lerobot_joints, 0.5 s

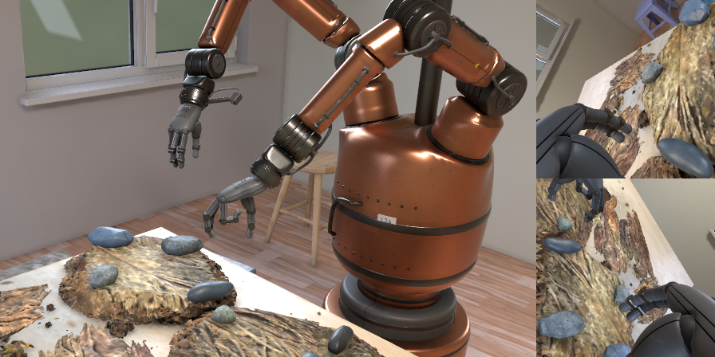R joints 37 32 22 111 -37 7 -12, 507 -271 237, -2 1 -100, 94 34 -1, 60, tips 13 3 105, 20 76 106, 5 75 105, -9 33 56. L joints -14 62 -1 89 41 -9 -73, 601 -34 171, 14 6 -99, -81 57 -8, 60, tips 13 -3 105, 20 -76 106, 5 -75 105, -9 -34 56. Torso joints 157. Camera 1398 779 697, -70 -63 -34, -68 73 5
{"right_j1.pos": 37.2, "right_j2.pos": 32.1, "right_j3.pos": 22.2, "right_j4.pos": 110.7, "right_j5.pos": -36.6, "right_j6.pos": 7.0, "right_j7.pos": -12.0, "right_grip.pos": 74, "right_thumb_x.pos": 12.5, "right_thumb_y.pos": 3.1, "right_thumb_z.pos": 105.0, "right_index_x.pos": 19.7, "right_index_y.pos": 75.8, "right_index_z.pos": 105.6, "right_middle_x.pos": 5.1, "right_middle_y.pos": 75.4, "right_middle_z.pos": 105.4, "right_ring_x.pos": -8.6, "right_ring_y.pos": 33.5, "right_ring_z.pos": 55.7, "left_j1.pos": -14.4, "left_j2.pos": 61.8, "left_j3.pos": -1.0, "left_j4.pos": 88.8, "left_j5.pos": 41.4, "left_j6.pos": -9.5, "left_j7.pos": -73.1, "left_grip.pos": 74, "left_thumb_x.pos": 12.5, "left_thumb_y.pos": -3.1, "left_thumb_z.pos": 105.0, "left_index_x.pos": 19.8, "left_index_y.pos": -76.0, "left_index_z.pos": 105.6, "left_middle_x.pos": 5.2, "left_middle_y.pos": -75.4, "left_middle_z.pos": 105.3, "left_ring_x.pos": -8.7, "left_ring_y.pos": -33.6, "left_ring_z.pos": 55.5, "t1.pos": 156.5}

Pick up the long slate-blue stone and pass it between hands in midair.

{"right_j1.pos": 43.7, "right_j2.pos": 43.9, "right_j3.pos": 37.3, "right_j4.pos": 96.3, "right_j5.pos": -36.8, "right_j6.pos": 21.6, "right_j7.pos": -25.9, "right_grip.pos": 75, "right_thumb_x.pos": 12.7, "right_thumb_y.pos": 3.0, "right_thumb_z.pos": 105.1, "right_index_x.pos": 19.7, "right_index_y.pos": 75.6, "right_index_z.pos": 105.6, "right_middle_x.pos": 5.1, "right_middle_y.pos": 76.1, "right_middle_z.pos": 105.4, "right_ring_x.pos": -8.6, "right_ring_y.pos": 33.9, "right_ring_z.pos": 55.5, "left_j1.pos": -5.9, "left_j2.pos": 66.1, "left_j3.pos": 7.3, "left_j4.pos": 81.2, "left_j5.pos": 24.8, "left_j6.pos": -0.3, "left_j7.pos": -83.3, "left_grip.pos": 75, "left_thumb_x.pos": 12.6, "left_thumb_y.pos": -3.0, "left_thumb_z.pos": 105.1, "left_index_x.pos": 19.7, "left_index_y.pos": -75.7, "left_index_z.pos": 105.6, "left_middle_x.pos": 5.2, "left_middle_y.pos": -75.9, "left_middle_z.pos": 105.3, "left_ring_x.pos": -8.7, "left_ring_y.pos": -33.6, "left_ring_z.pos": 55.7, "t1.pos": 156.5}
